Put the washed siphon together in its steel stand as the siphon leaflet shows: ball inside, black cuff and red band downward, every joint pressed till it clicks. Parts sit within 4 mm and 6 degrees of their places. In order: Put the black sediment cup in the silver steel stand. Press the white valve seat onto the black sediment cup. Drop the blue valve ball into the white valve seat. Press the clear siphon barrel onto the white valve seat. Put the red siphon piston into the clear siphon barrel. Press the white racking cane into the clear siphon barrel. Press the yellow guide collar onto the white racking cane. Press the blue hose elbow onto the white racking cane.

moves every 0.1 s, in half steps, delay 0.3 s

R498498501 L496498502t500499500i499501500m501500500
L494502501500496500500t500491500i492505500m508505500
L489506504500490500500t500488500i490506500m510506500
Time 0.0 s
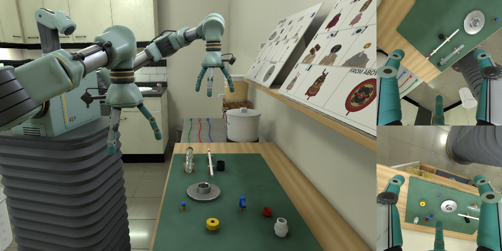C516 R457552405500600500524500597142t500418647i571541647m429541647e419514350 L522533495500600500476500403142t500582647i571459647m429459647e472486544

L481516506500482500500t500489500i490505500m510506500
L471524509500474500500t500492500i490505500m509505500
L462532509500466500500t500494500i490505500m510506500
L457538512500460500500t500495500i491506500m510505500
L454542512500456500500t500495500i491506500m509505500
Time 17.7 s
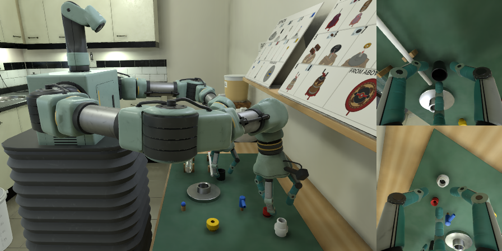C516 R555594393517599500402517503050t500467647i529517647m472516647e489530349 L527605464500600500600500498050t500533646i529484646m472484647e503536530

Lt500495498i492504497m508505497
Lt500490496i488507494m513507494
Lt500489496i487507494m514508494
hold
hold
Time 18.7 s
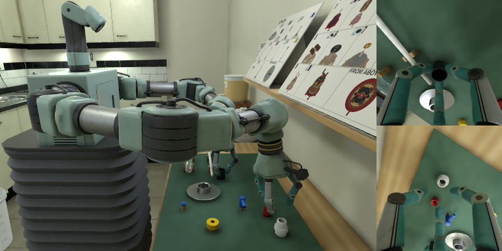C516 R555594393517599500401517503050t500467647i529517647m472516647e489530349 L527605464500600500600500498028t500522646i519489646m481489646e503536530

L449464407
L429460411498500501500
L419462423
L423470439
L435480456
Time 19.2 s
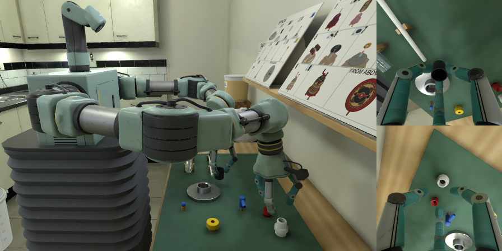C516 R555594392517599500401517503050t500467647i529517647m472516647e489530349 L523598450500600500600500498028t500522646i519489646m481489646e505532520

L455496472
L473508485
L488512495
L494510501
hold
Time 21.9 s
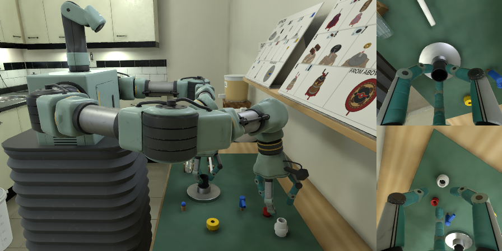C516 R555594392517599500402517503050t500467647i529517647m472516647e489530349 L509599439500600503600500498028t500523646i519489645m481489646e506533507

L497512504
L497510504
L497506504
hold
hold
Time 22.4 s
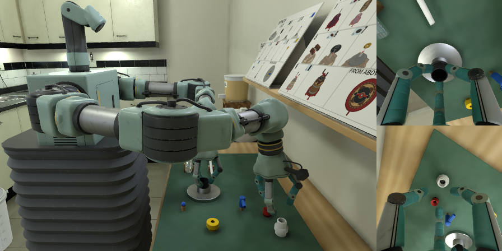C516 R555594393517599500401517503050t500467647i529517647m472516647e489530350 L509602439500600503600500498028t500522646i519489646m480489646e506535507

R501508493t500505500i496498500m504498500 L497498504t500493497i492505496m510505495
R503518485 Lt500498499i497502499m504502499
R504530475t500504500i496498500m504498500 Lt500501500i501500500m499500500
R504534475t500504498i495497498m505497498 Lt500502500i502499500m498499500
R505534479t500501500i499499500m501499500 Lt500503500i503498500m498498500
R504532486 Lt500504500i504498500m497498500
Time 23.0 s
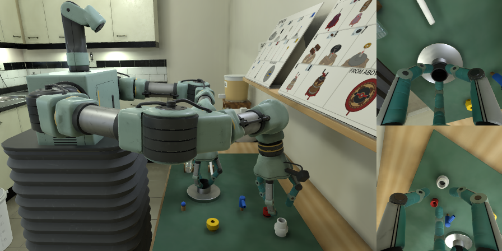C516 R555595391517599500401517503044t500471647i526515647m474515647e489531349 L509603439500600503600500498029t500523646i519489646m480489646e506536507

R503528494 Lt500505500i505497500m494496500
R504524498 L498496501m494495500
L498496501m494495501
R499508503 Lt500501501i502499501m498499501
Lm501501501
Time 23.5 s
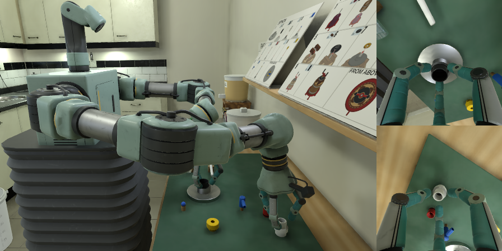C516 R557602387517599500401517503039t500473647i524514646m476514646e488535348 L509603439500600503600500498039t500528646i524486646m477487646e506536507

R496498502
Lm501501500
hold
Rt500509500i493496500m507496500
Rt500503500i498499500m502499500
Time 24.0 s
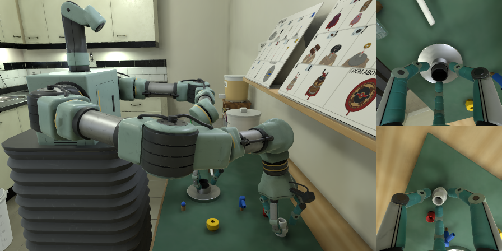C516 R557605387517599500402517503039t500473647i524514646m476514647e488536349 L509603439500600503600500498046t500531647i527484647m473484647e506535507

Rt500507498i492495497m508495497
Rt500505500i496498500m504497500
Rm503498501
Rt500503500i498499501m502499501
Rt500501500i499500500m501500500
Rt500507497i492495496m508495496
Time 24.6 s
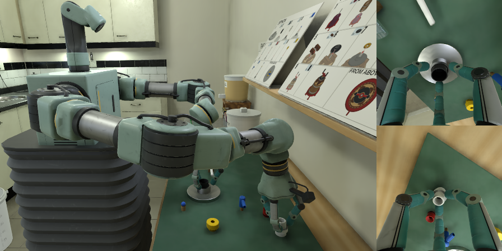C516 R557605387517599500401517503023t500481646i517510645m483510645e488536349 L509602439500600503600500498046t500531647i527484647m473485647e506535507

Rt500512494i486492492m515491491
Rt500515492i482490489m519489488
Rm518489489
Rt500513494
hold
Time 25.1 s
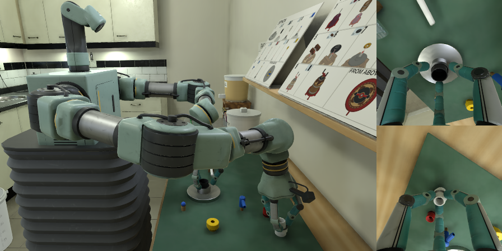C516 R557605387517599500401517503020t500484646i517509646m484510647e488536349 L509603439500600503600500498046t500531647i527484647m473485647e506535507

hold
hold
R493480504 L497482504t500503500i503499500m497498500
R485464510 L495466507t500510500i509495500m491495500
R470448528498500501500t500510495i484492491m515490491 L490454528
R453442551499500503500t500508496i487494493m513492493 L484456554
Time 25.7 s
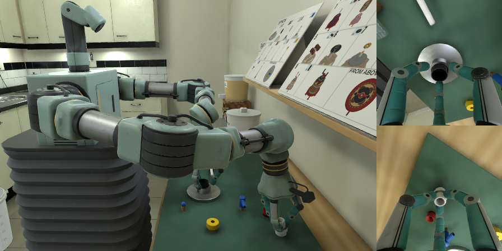C516 R557605387517599500401517503019t500485645i517509646m484510646e488536349 L509603439500600503600500498046t500531647i527484647m473485647e506535507

R435438572498500505500 L479466587
R424438590499500507500 L475478612498500501500e487498610
R415446599499500507500i486493492m513491492 L471486626
R408456603499500510500t500510495i484492491m515490491 L467492632497500499500
R405472605499500510500t500511495i483491491m516489491 L467492632
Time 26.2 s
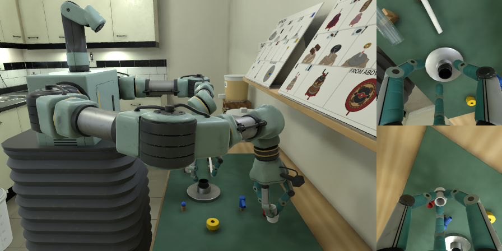C516 R551596393516599499401516503019t500485645i517509646m484511646e488531348 L508596445500600503600500498066t500541647i536480647m464480647e506531514

R402486604499500510500i482491490m517489490 L466492630497500499500
R402494604499500510500t500512494i481491489m518488489 L467492627
R401496602499500510500t500508497i487494493m512491493 L469492622498500501500
R403494598499500510500 L473494608
R409492593500500509500 L477494590
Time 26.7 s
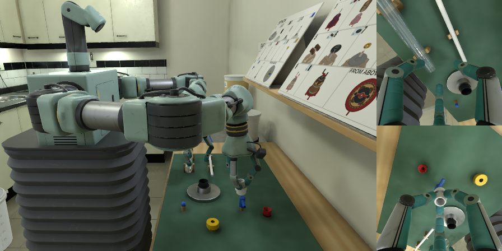C516 R533588413511599498401511503019t500485645i517509646m484511646e491526354 L502594471501600501600499498066t500541647i536479647m464480647e500531540

R422494579500500509500t500508496 L482496567
R436498562 L488496545
R458508539 L493496524
R475516521500500504500 L495496512
R489516508
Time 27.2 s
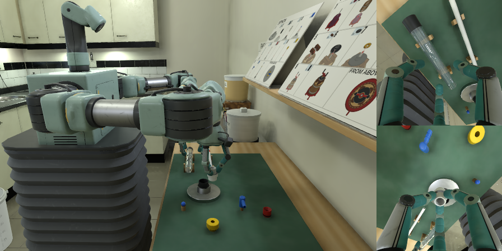C516 R515588433505600498400505503020t500485646i517509646m484510646e497526366 L497593492500600500600500498066t500541647i536479647m464480647e488530561

hold
R497502499
hold
hold
hold
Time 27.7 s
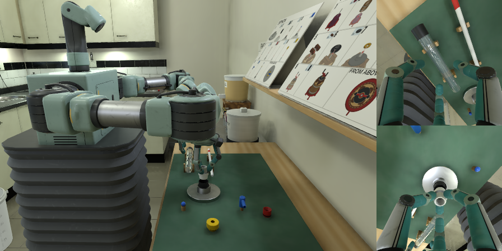C516 R510590439502600497400502503020t500485645i517509646m484510646e499529371 L496593496500600500600500498066t500541647i536479647m464480647e486529564

hold
hold
hold
R498500496 L497498495
hold
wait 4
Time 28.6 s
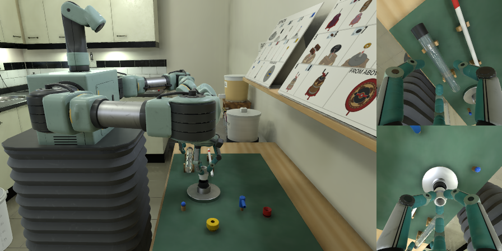C516 R510591438502600497400502503020t500485645i517509646m484510646e499529370 L496593495500600500600500498066t500541647i536479647m464480647e486529564

R497500499501500497500
R497502499
R497506499
R497510499
R497512499
R497512499
R497512499
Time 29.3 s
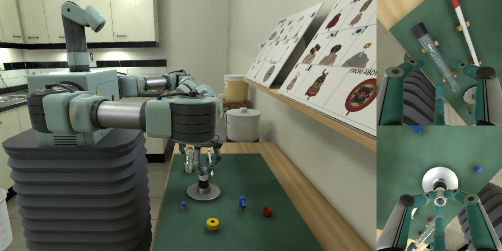C516 R510592438503600498400503503020t500485645i517509646m484510646e499530370 L496593495500600500600500498066t500541647i536479647m464480647e486529564

R499510498
R499510498
R499510498
R497512499
R497512499
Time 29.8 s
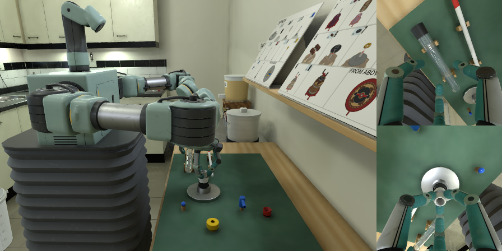C516 R510594438503600498400503503020t500485645i517509646m484510646e499532370 L496593495500600500600500498066t500541647i536479647m464480647e486529564

R497512499
R496512497t500509496i486493493m513491493
R498516496t500511495i484492492m515490492
R498520496t500512494i482491490m516489490
R498524496t500513494i481491490m517489490 L501498497
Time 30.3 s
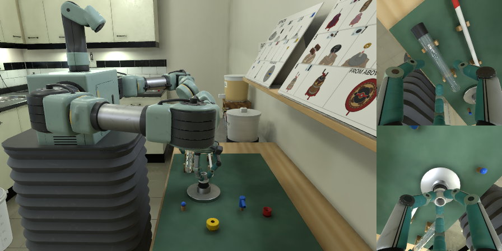C516 R510596438503600498400503503019t500485645i517509646m484510646e499533370 L496593495500600500600500498066t500541647i536479647m464480647e486529564

R499498498500500500500t500512494 L499498498
hold
hold
hold
hold
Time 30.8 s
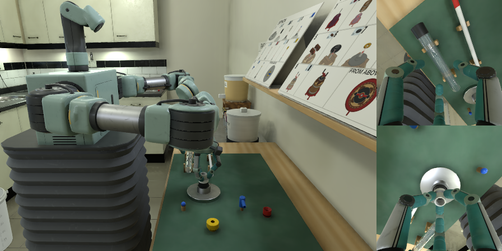C516 R510597438503600498400503503019t500485645i517509646m484511646e499533370 L496593495500600500600500498066t500541647i536479647m464480647e486529564

hold
hold
R496498497t500509496i485492492m514490492
Rt500504498i494497497m506496497 L499498498
Rt500499500i501500500m499500500
R497494499t500498500i502501500m498501500
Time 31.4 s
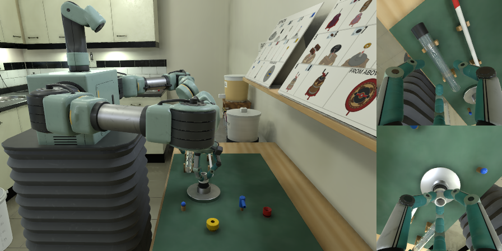C516 R510597438503600498400503503019t500485645i517509646m484511646e499533370 L496593495500600500600500498066t500541647i536479647m464480647e486529564

R496480497t500497500i503502500m497502500
R493466495t500496500i504502500m496502500
R474466478501500502500t500492500i505503500m494503500
R453478455t500492501i504503500
R430500434502500504500t500494501m496501500
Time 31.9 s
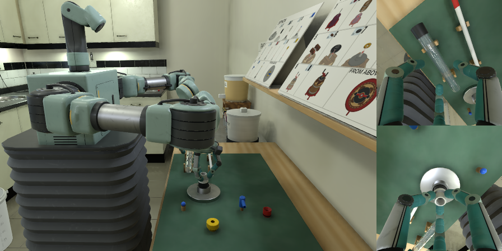C516 R509596438503600498400503503024t500483645i519510646m483512646e499533370 L496593495500600500600500498066t500541647i536479647m464480647e486529564

R418516422
R419524423502500504500
R428524435502500504500
R445520450t500499500
R461514467
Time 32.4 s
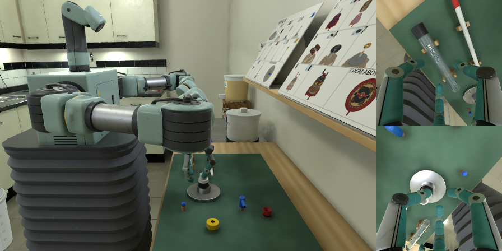C516 R501593430502600499400502503038t500473646i524513646m476514646e495532361 L496593495500600500600500498066t500541647i536479647m464480647e486529564

R476506481
R485502490
hold
hold
hold
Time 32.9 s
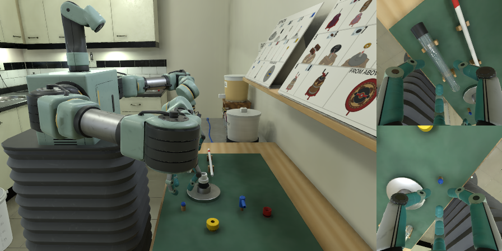C516 R490597420500600500400500503039t500472646i524514646m476514646e489535350 L496593495500600500600500498066t500541647i536479647m464480647e486529564

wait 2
R504508491t500504500i496498500m503498500
R509518484
R513528477t500504500m503498500
R513532477t500504500i496498500m503498500
R510534481t500504500m503498500
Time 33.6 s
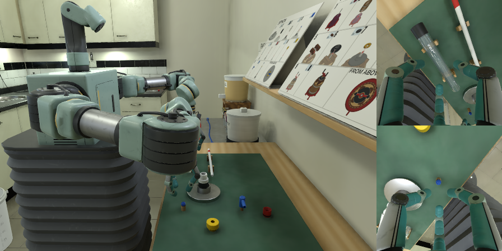C516 R490598419500600500400500503036t500474646i523513646m477513646e489536350 L496593495500600500600500498066t500541647i536479647m464480647e486529564

R506532485t500504500i496498500m503498500
R502528492502498499500t500504500i496498500m503498500
R501524497t500504500i496498500m503498500
R497516499t500504500i496498500m503498500
R497508499500500500500t500504500i496498500m503498500
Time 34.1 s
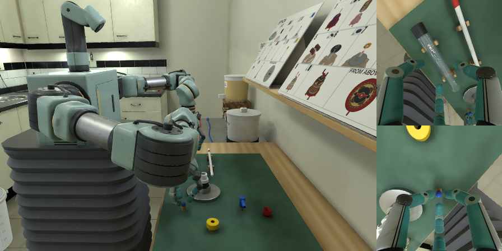C516 R492605415500600500400500503024t500481646i517510646m482511646e486539346 L496593495500600500600500498066t500541647i536479647m464480647e486529564

Rt500504500i496498500m503498500
Rt500504500i496498500m504498500
Rt500499500i496497500
Ri501500500m504498500
Rt500501500i498499499m501500500
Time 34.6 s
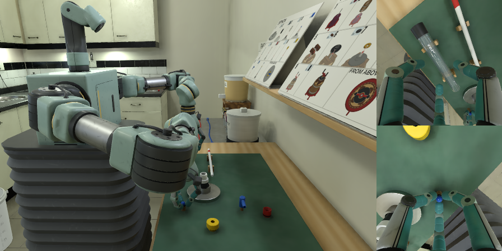C516 R492608415500600500400500502013t500486646i512507647m486508646e485541345 L496593495500600500600500498066t500541647i536479647m464480647e486529564

Rt500506498i494497497m504498498
Rt500508497i490495495m507496496
hold
R498498501m507496496
Ri492495496
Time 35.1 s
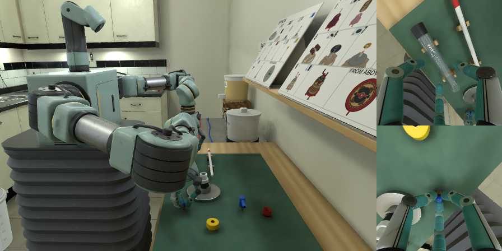C516 R492608415500600500400500502010t500487647i511507647m488507647e485541345 L496593495500600500600500498066t500541647i536479647m464480647e486529564

hold
R498498501
hold
hold
R499482503
R504468507
